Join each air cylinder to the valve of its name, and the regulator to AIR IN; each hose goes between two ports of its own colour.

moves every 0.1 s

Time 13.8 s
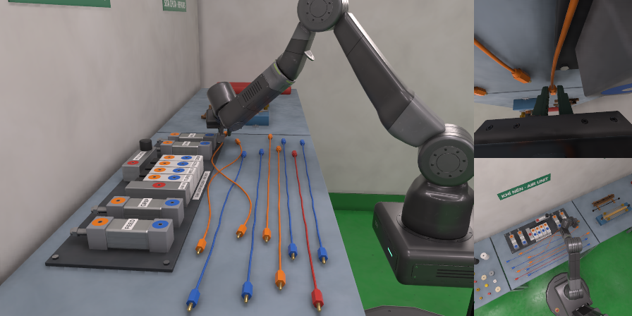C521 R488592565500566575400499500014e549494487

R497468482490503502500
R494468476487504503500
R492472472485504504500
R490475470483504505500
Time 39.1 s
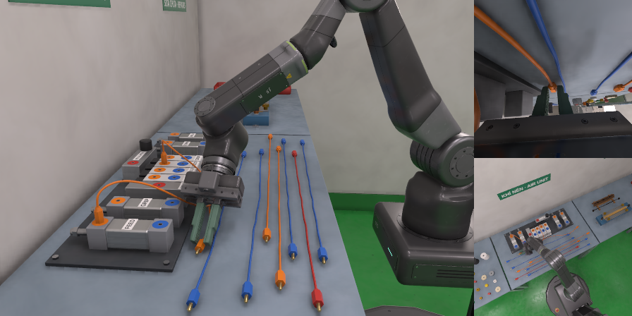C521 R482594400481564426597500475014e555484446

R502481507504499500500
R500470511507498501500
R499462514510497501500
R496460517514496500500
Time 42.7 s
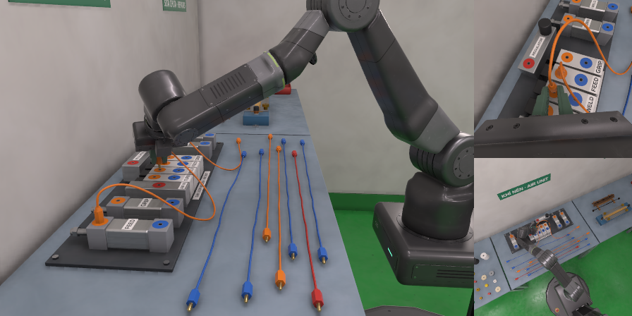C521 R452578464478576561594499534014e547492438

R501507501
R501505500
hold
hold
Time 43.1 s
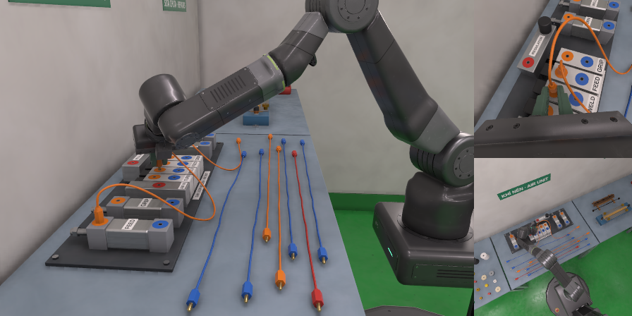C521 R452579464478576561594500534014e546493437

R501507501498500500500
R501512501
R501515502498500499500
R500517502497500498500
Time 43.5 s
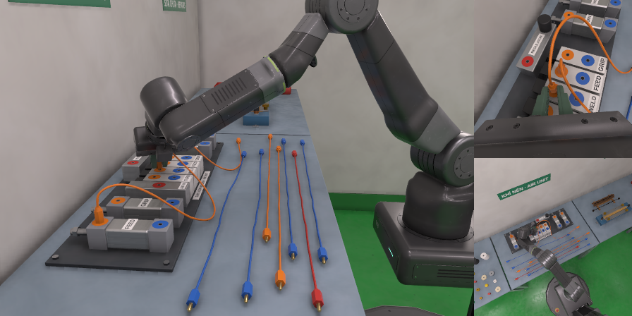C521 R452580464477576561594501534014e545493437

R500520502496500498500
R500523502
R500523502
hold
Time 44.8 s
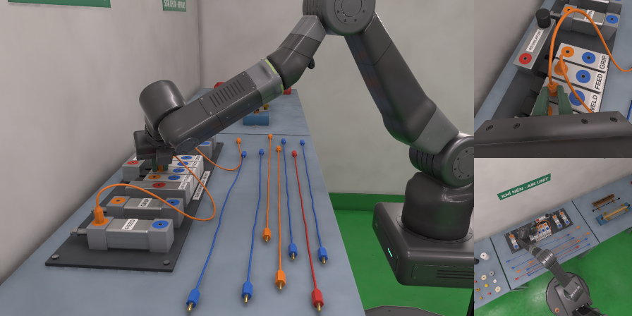C521 R452583464479577560594499534014e545494438

hold
hold
hold
R500494500501500501500
hold
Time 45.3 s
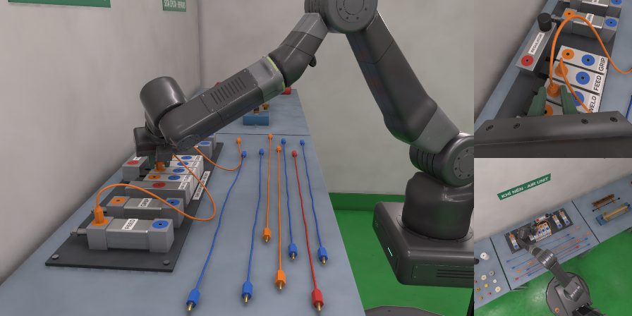C521 R452581464478576561594500535024e546493438

R501499501
R502493498
R503486495
R504475492500497497500
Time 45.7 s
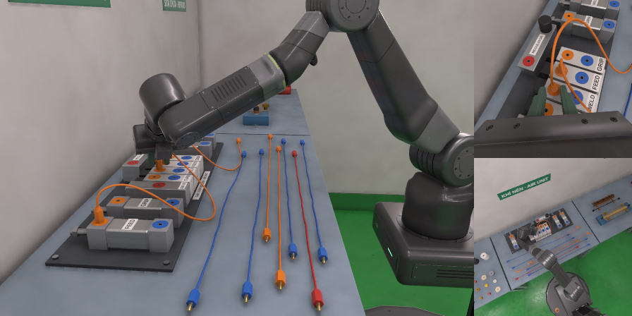C521 R453578462478576561594500535024e547492437

R505466492501493494500
R505462492502490491500
R504462494502488488500
R502462496502487486500
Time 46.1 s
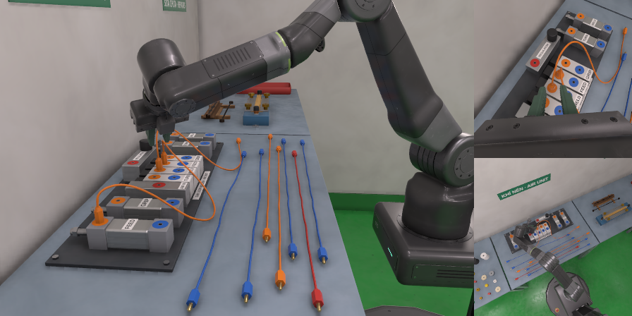C521 R454562459479578559587487548024e552488437

R503464498503487486500
R504467501503487487500
R506469505503487487500
R508475511503487487500
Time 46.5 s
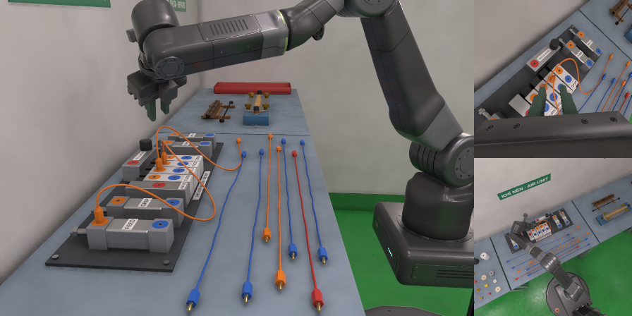C521 R455549459483579559573470561024e554486438

R510481515502487487500
R512486521502487487500
R515491526503487487500
R516496530503487487500
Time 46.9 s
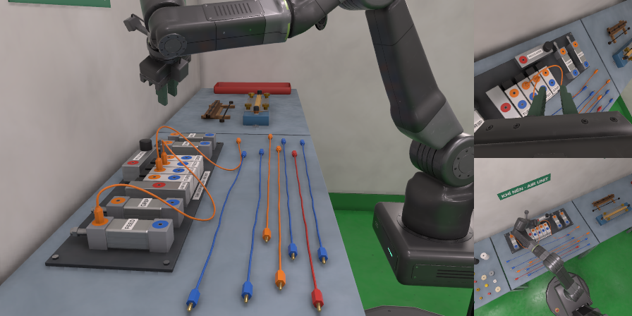C521 R460541466487580559551454573024e558483442

R517499532503487487500
R518501534503487487500
R519500534502487487500
R519500534502487487500
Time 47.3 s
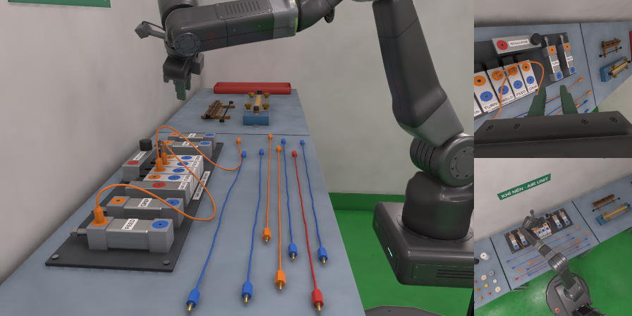C521 R468541482492579560522443579024e563479448

R518501534503487487500
R518501534503487487500
R518500534503487487500
R518500534503487487500
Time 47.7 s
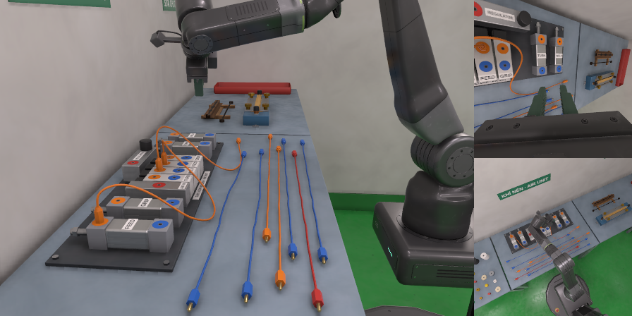C521 R476542498495578562494438578024e567476454

R518501534503487486500
R518501534502487487500
R518501534502487487500
R518500534503487487500
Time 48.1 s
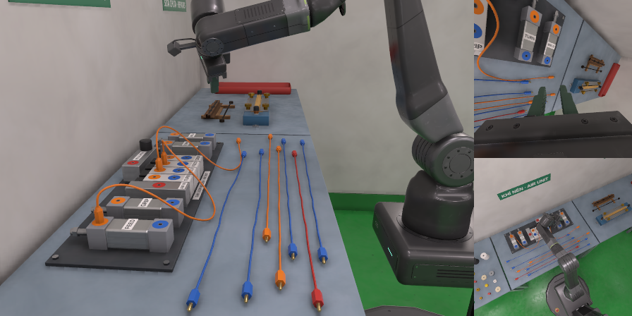C521 R483543513498577564465439572024e571474459

R518501534503487487500
R517503532503487487500
R515506530503487487500
R514510526503487487500
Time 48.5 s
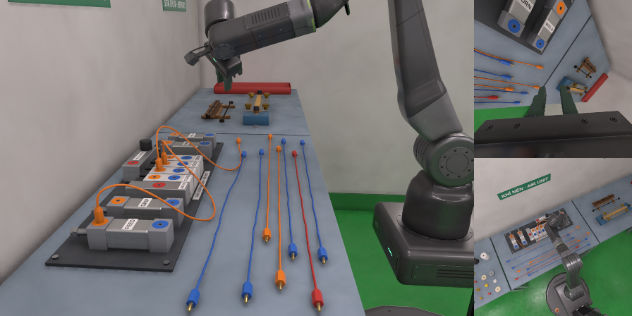C521 R489544526500574567443445561024e573473463

R514513523503487487500
R512517520503487487500
R510521517503487487500
R509525514502487487500
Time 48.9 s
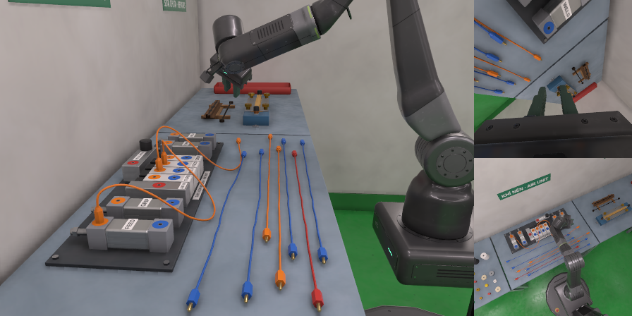C521 R495552537501571571420459543024e573474467

R508528511502487487500
R506532509503487487500
R505535507503487487500
R505536506502487487500
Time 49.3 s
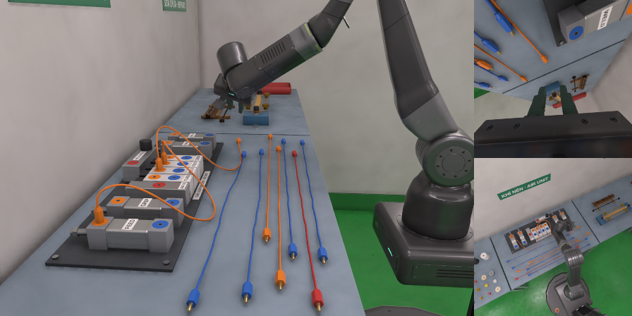C521 R497567541501568573406476524024e567477470

R505535506502487488500
R504533506503487488500
R503530506503487488500
R502521505501490490500
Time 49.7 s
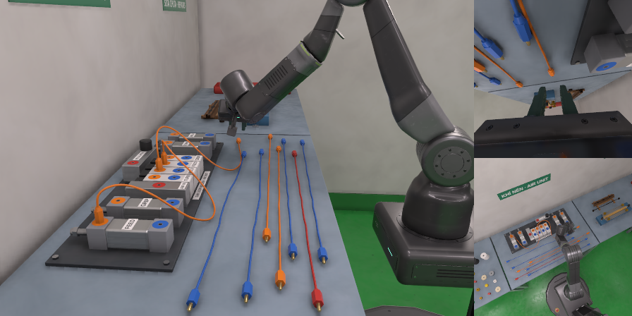C521 R499580544499565576401492506024e560482474

R502512503501494494500
R501505501501497497500
hold
hold
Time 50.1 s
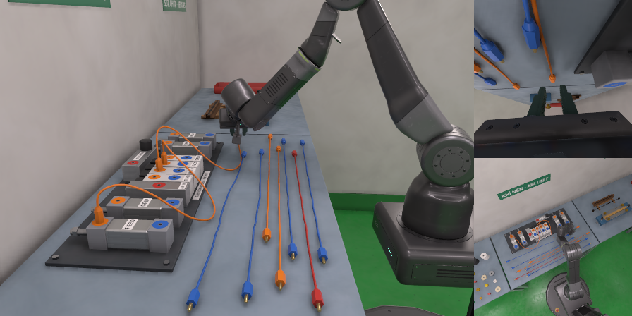C521 R499585545499564577400500498024e559483476

hold
hold
R501502506
R501507514
R501511520
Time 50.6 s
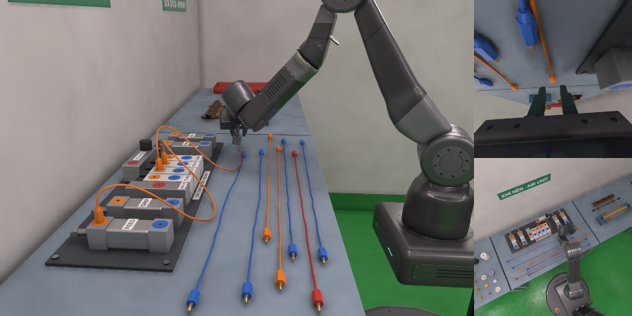C521 R499587550499564577400501498024e558484478

R501513522
R501512518
R501512511
R501509506
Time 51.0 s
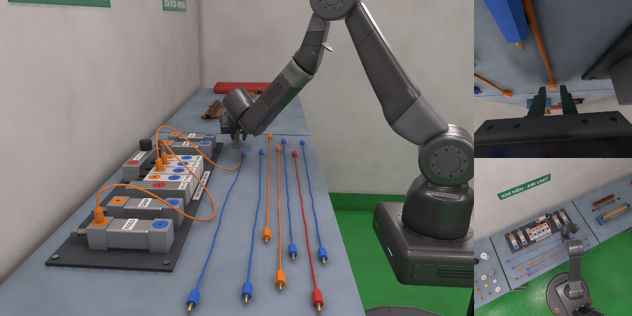C521 R499593557499564576400500498024e554488484

R501507503
R500503501
hold
hold
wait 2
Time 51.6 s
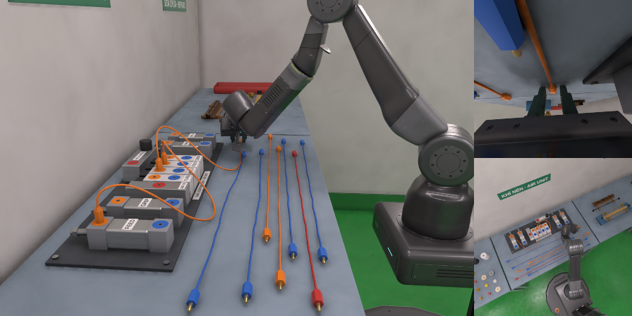C521 R499595557499564577400500498024e553489485

R501499500500500501476
hold
hold
R501499499
